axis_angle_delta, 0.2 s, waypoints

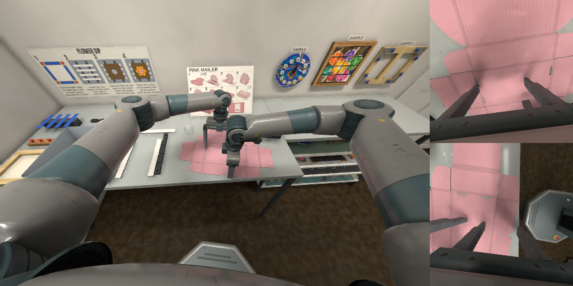R 510 -24 833, 7 0 -100, -100 0 -7, 90. L 628 42 824, -24 0 -97, 0 -100 0, 128. Base. Camera 135 9 1413, 66 7 -75, 11 -99 0

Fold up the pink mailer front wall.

right position: 0.0 0.0 0.0
left position: 0.0 0.1 -1.3; rotation: 0.24 -0.97 -0.11 0.4
base: 0.0 0.0 0.0
